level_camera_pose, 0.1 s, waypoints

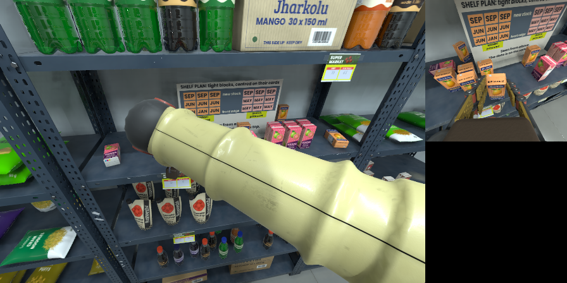R -57 287 455, 11 60 79, 99 -1 -13, 45. Base. Head -10 32. Camera 397, 0 53 85, 100 0 0
R486572364511560579599499487045 B500500500 E500500

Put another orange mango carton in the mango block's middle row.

R463572358503561580600500496036 B500501500 E500501
